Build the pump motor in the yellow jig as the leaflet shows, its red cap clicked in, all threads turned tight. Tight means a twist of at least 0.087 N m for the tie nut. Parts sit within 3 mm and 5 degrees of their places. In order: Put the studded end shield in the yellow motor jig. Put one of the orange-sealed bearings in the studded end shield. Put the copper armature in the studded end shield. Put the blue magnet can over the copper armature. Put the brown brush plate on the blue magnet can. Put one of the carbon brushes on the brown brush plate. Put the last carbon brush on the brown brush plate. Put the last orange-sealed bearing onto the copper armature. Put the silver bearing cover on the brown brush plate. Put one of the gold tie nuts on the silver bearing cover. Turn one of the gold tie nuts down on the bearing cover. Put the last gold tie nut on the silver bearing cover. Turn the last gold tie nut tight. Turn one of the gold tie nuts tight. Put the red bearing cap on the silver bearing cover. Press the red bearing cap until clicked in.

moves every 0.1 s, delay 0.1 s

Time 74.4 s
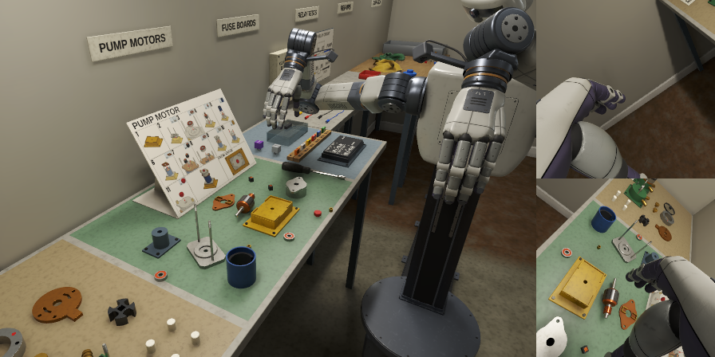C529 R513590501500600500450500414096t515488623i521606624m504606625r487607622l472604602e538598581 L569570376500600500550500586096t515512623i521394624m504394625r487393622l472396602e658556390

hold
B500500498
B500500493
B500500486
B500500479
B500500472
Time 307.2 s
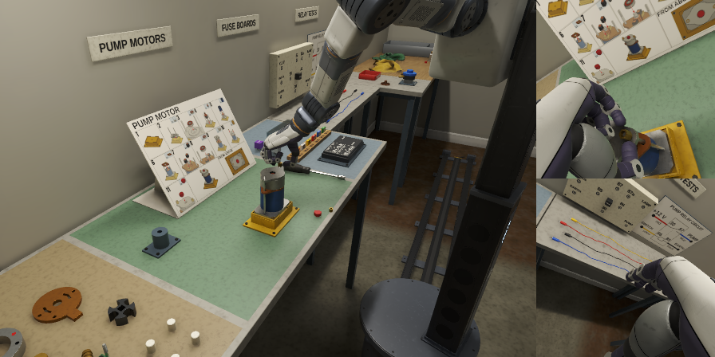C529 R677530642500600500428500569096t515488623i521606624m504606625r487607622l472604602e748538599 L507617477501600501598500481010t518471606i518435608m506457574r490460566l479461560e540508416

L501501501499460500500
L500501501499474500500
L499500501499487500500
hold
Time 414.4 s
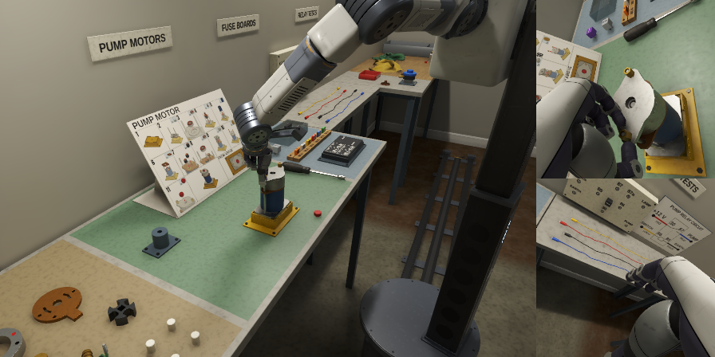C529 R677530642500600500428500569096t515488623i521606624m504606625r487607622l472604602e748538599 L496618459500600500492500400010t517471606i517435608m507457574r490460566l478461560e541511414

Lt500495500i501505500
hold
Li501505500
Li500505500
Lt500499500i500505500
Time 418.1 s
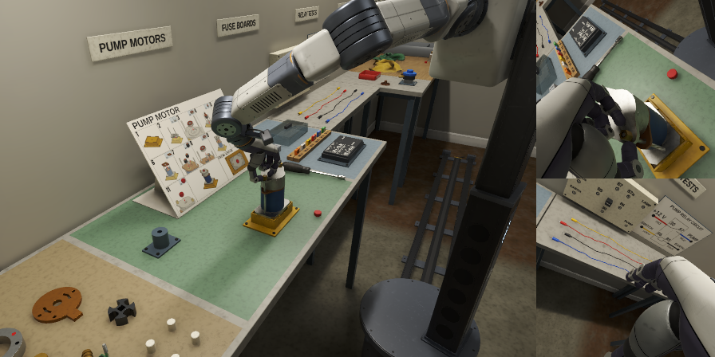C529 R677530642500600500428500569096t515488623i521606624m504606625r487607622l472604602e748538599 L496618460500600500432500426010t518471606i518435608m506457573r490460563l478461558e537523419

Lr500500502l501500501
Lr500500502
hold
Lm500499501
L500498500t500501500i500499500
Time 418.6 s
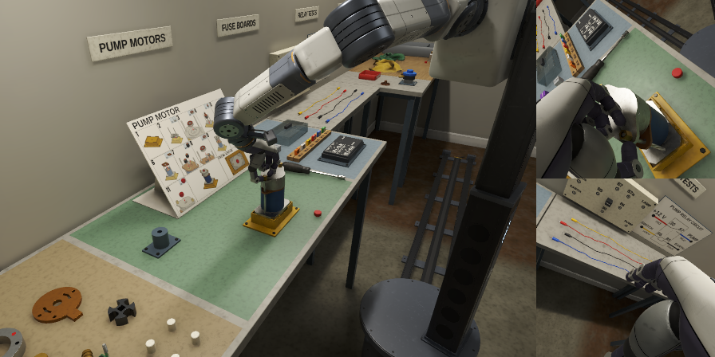C529 R677530642500600500428500569096t515488623i521606624m504606625r487607622l472604602e748538599 L496618460500600500437500422010t518471606i518435608m506457573r490460566l479461559e537522418

L500489500500498500500
L500480501500496500500
L501481501500489500500
L503488503500484500500
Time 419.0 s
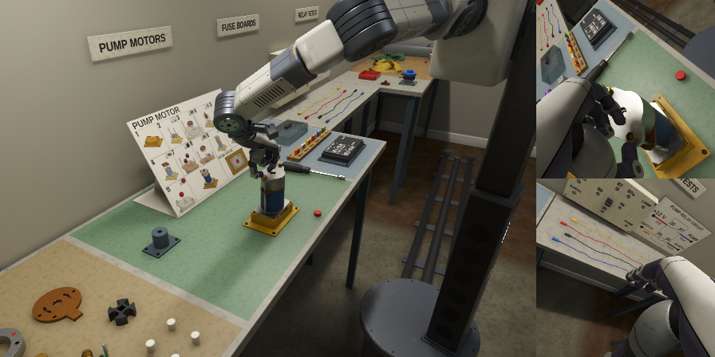C529 R677530642500600500428500569096t515488623i521606624m504606625r487607622l472604602e748538599 L496614460500600500440500420012t518472606i518434608m506456574r490460566l479461559e538519417

L503495503500479500500i500501500
L502497504500478500500e508484493
L502497504500478500500e508487493
L503496504501479500500
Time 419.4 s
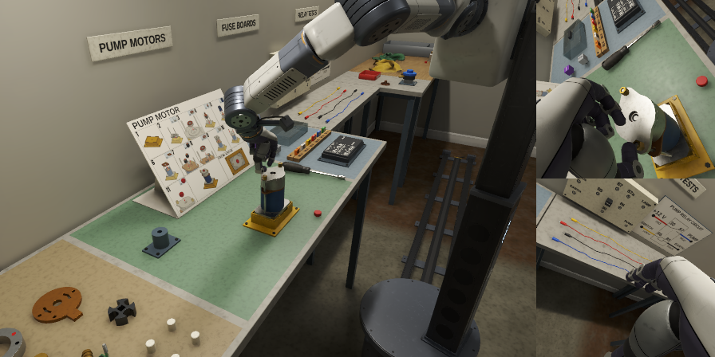C529 R677530642500600500428500569096t515488623i521606624m504606625r487607622l472604602e748538599 L497611461500600500463500407012t518472606i518434608m506456574r490460566l479461559e541512415

L503496503501479500500
L503496503500479500500
L503497504500479500500
L503497504500479500500
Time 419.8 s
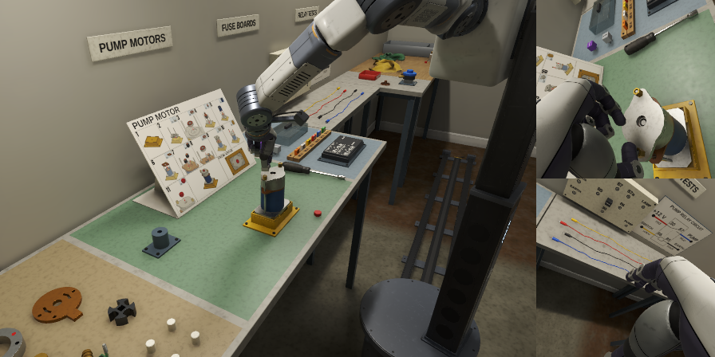C529 R677530642500600500428500569096t515488623i521606624m504606625r487607622l472604602e748538599 L498610463500600500489500401012t518472606i518434608m506456574r490460566l479461559e544507412

L503498504500478500500
L502498504500478500500
L503499504500479500500
L503499505500479500500
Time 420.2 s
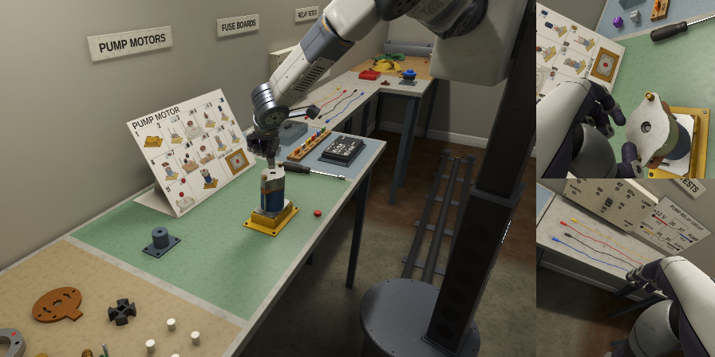C529 R677530642500600500428500569096t515488623i521606624m504606625r487607622l472604602e748538599 L499609464500600500518500402012t518472606i518434608m506456574r490460566l479461559e547501411

L504499505500479500500
L504499505500479500500
L503500505500479501500
L503500505500478501500
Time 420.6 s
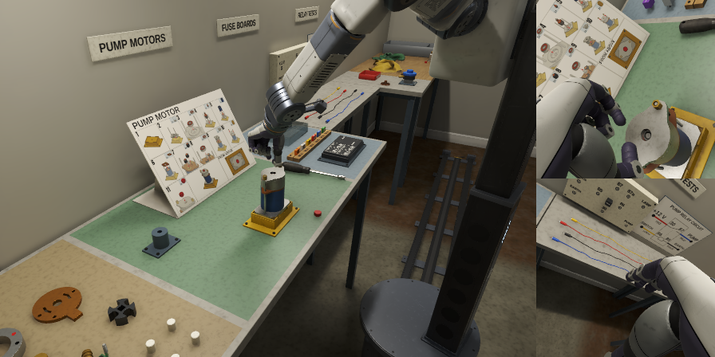C529 R677530642500600500428500569096t515488623i521606624m504606625r487607622l472604602e748538599 L501609466500600500544500410012t518472606i518434608m506456574r490460566l479461559e548498411

L503500505500479500500
L503500505500479500500
L503500505500479500500
L503500505500479500500
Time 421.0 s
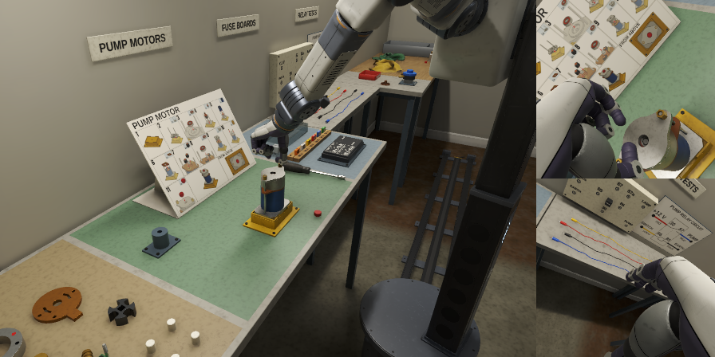C529 R677530642500600500428500569096t515488623i521606624m504606625r487607622l472604602e748538599 L502609468500600500567500426012t518472606i518434608m506456574r490460566l479461559e549496411

L503500505500478500500
L503500505500479500500
L504500505500479500500
L504500505500479500500
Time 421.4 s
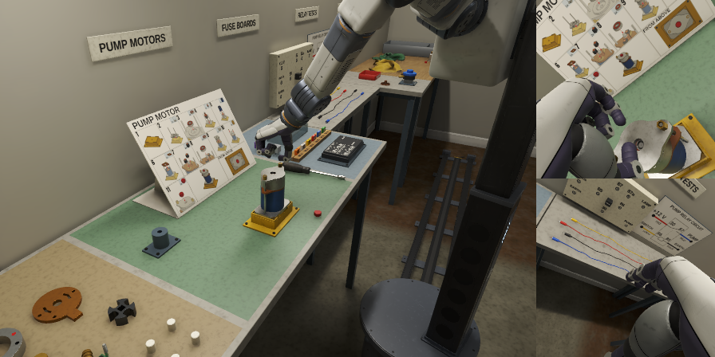C529 R677530642500600500428500569096t515488623i521606624m504606625r487607622l472604602e748538599 L503609470500600500585500448012t518472606i518434608m506456574r490460566l479461559e549496411

L504501505500479500500
L503501505500479500500
L502501505500479500500
L503501505500479500500
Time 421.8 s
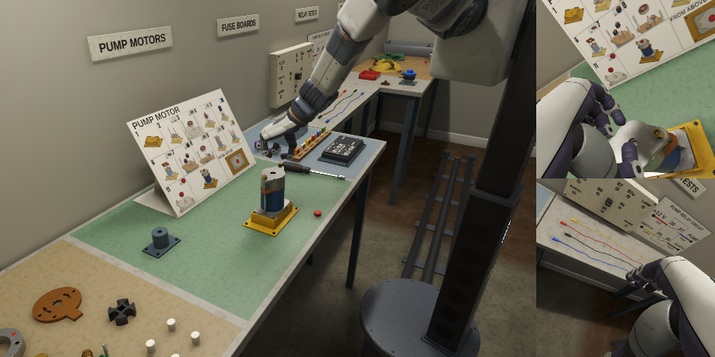C529 R677530642500600500428500569096t515488623i521606624m504606625r487607622l472604602e748538599 L504609471500600500596500474012t518472606i518434608m506456574r490460566l479461559e547499411

L503502504500479500500
L503503505500479500500
L502503504499478500500
L503503504499478500500
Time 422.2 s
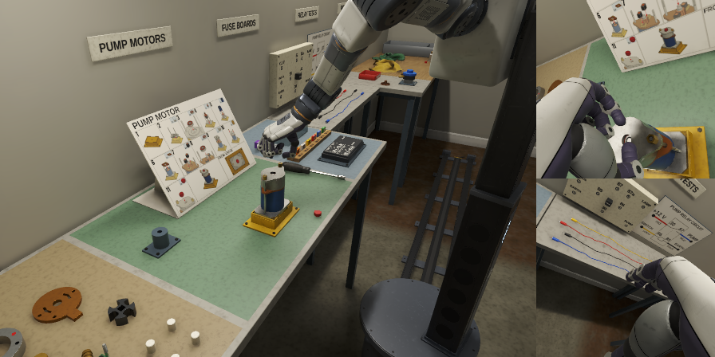C529 R677530642500600500428500569096t515488623i521606624m504606625r487607622l472604602e748538599 L505610473500600501600500501012t518472606i518434608m506456574r490460566l479461559e545505412

L503504504500478500500
L503504504500479500500
L502504504500479500500
L502503504500479500500
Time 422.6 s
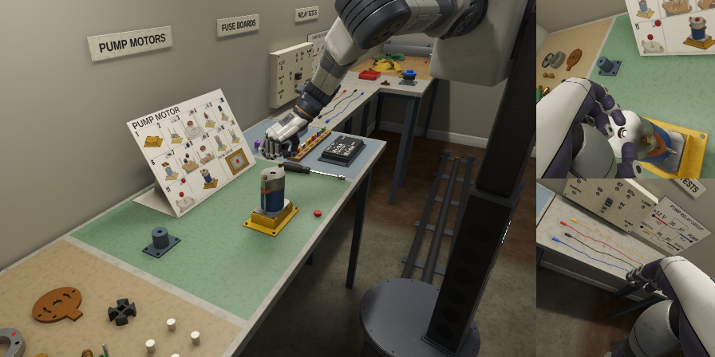C529 R677530642500600500428500569096t515488623i521606624m504606625r487607622l472604602e748538599 L506611474500600500596500529012t518472606i518434608m506456574r490460566l479461559e541513414

L502503504500479500500
L502504504499480500500
L502510503499485500500
L501514502500491500500
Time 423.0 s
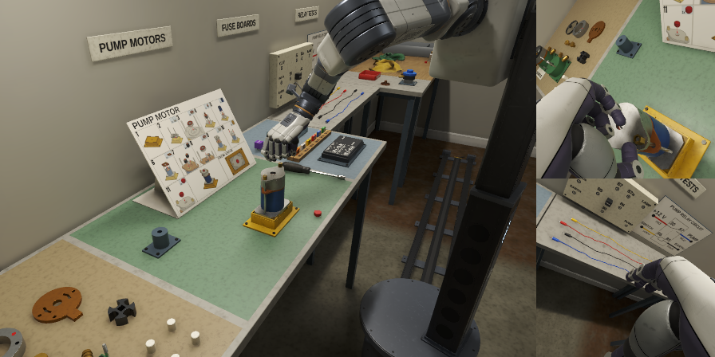C529 R677530642500600500428500569096t515488623i521606624m504606625r487607622l472604602e748538599 L507612476500600500584500554012t518472606i518434608m506456574r490460566l479461559e537521418

L501511501500496500500
L500505500
hold
hold
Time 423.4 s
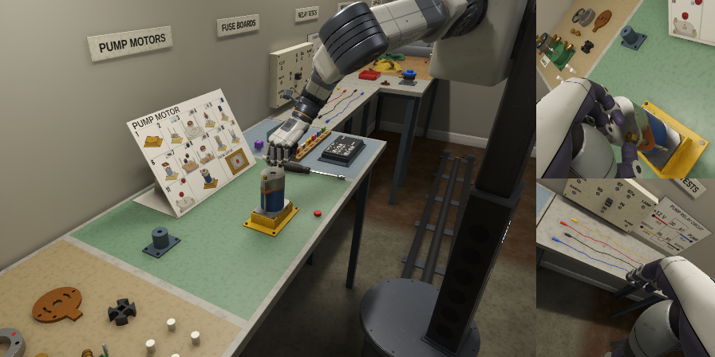C529 R677530642500600500428500569096t515488623i521606624m504606625r487607622l472604602e748538599 L507616476500600500581500558012t518472606i518434608m506456574r490460566l479461559e536525420

hold
L500501500500502500500t500499500i500502499
L500502500500504500500t500496499i500505498m500500498r500500498l500500499
L500503500500506500500t500498500i500502499m501500500r499500500l500501500
L500503499500506500500t500495499i501504499m500500498r500500498l500500498
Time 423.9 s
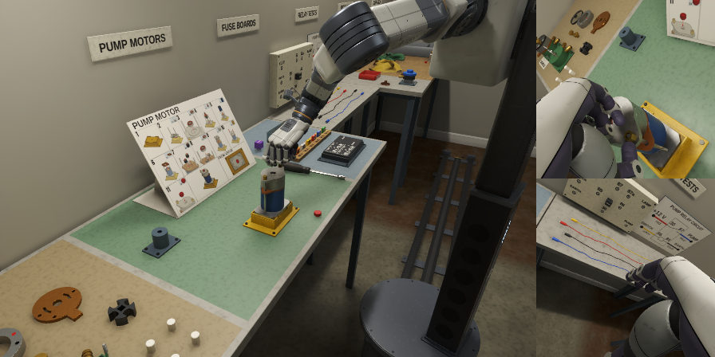C529 R677530642500600500428500569096t515488623i521606624m504606625r487607622l472604602e748538599 L507616476500600500582500557010t518471606i518436607m506456574r490460566l479461559e536525420

L500503500500506500500t500501501i500499501m500500501r500500501l500500501
L500503500500506500500
L500503501500505500500
L500502500500505500500
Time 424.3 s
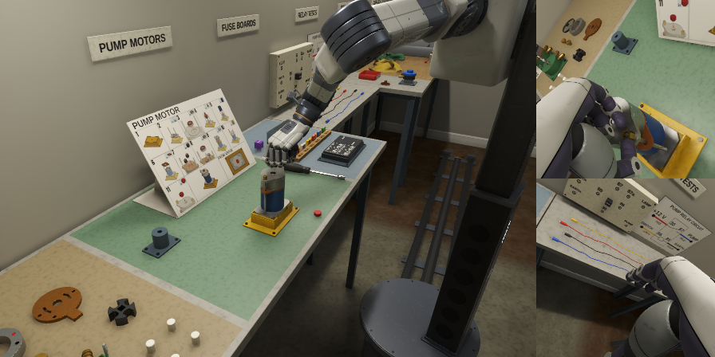C529 R677530642500600500428500569096t515488623i521606624m504606625r487607622l472604602e748538599 L507617476500600500587500550008t518469606i518437607m506456573r490460565l479461559e536524419

hold
hold
hold
Lt500495500i500505500
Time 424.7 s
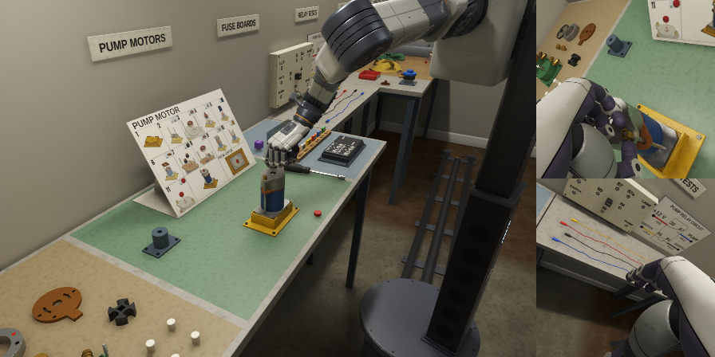C529 R677530642500600500428500569096t515488623i521606624m504606625r487607622l472604602e748538599 L508618476500600500589500546009t518470607i518436608m506456574r490460566l479461560e537524419

hold
hold
Lt500498500i501505500
Lt500501500i501505500
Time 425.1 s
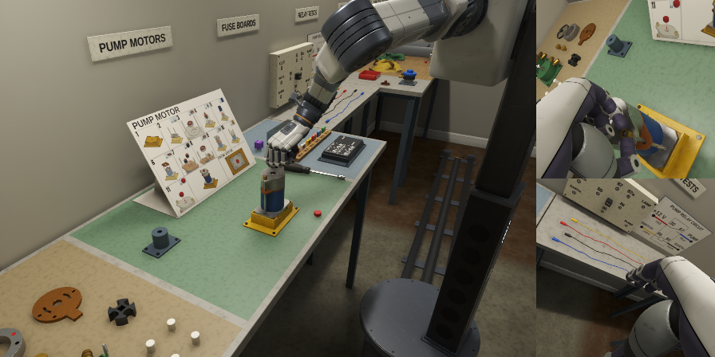C529 R677530642500600500428500569096t515488623i521606624m504606625r487607622l472604602e748538599 L508618476500600500589500546002t518466607i518441608m506456574r490460566l479461560e537524419

Lt500504500i501505500
Lt500499498i500502498
L500501500t501492496i501507495m500500498r500500498l500500498
Lt501486493i502512492m500500497r500500497l501500497
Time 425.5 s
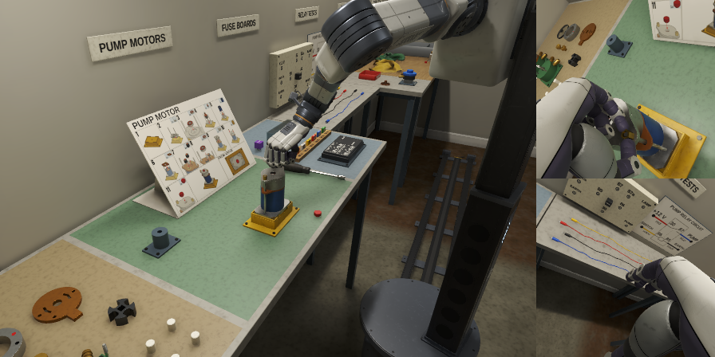C529 R677530642500600500428500569096t515488623i521606624m504606625r487607622l472604602e748538599 L507618476500600500589500546002t518467606i519444608m506456574r490460566l479461560e537524419

Lt502486493i503513492m500500497
L500500501500504500500t502486493i503514492m500500497r500500497l501499497
L499500501500512500500t501485492m500500497r500500497
L499501500500522500500m500500497l501500498
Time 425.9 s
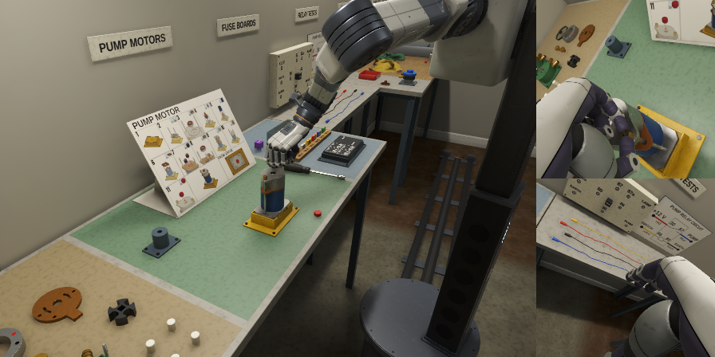C529 R677530642500600500428500569096t515488623i521606624m504606625r487607622l472604602e748538599 L507618476500600500590500543000t518465606i519444608m506456570r490460562l479460556e537524419

L499501500500533500500i503514491m500500497r500500497l500500498
L499501500500540500500
L499501501500544499500m500500497r500499497l500500498
L499501501500544499500
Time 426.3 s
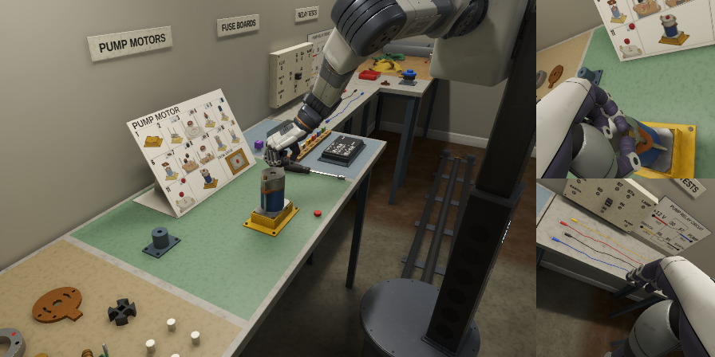C529 R678530642500600500428500569096t515488623i521606624m504606625r487607622l472604602e748538599 L507618476499600500600501502000t518465606i519444608m506456567r490460559l479460554e540516416

L499501501500544500500m500500497r500499498l500499498
L499501501501544500500
L500501501500544500500
L500501501500544499500m500499499r499499499l500499499
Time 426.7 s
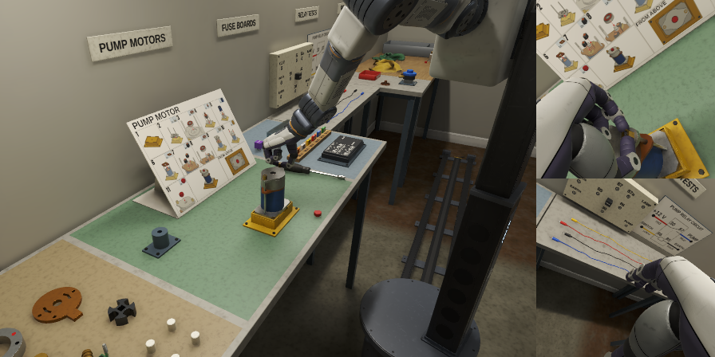C529 R677530642500600500428500569096t515488623i521606624m504606625r487607622l472604602e748538599 L506618477499600500585501447000t518465606i519444608m506456564r490459557l478459552e543507413

L500501502500544499500
L500501502500543499500
L501501502500544500500
L501501501500544500500
